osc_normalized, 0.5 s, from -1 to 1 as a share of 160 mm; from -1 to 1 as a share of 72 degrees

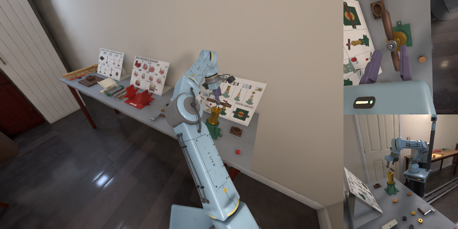R 604 24 282, -20 -43 -88, -91 42 0, 38. Base. Camera 24 195 641, 75 9 -65, 12 -99 0

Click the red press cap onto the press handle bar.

[-0.450, -0.245, -0.033, 0.006, -0.002, 0.080, -0.04, 0.000, 0.000, 0.000]
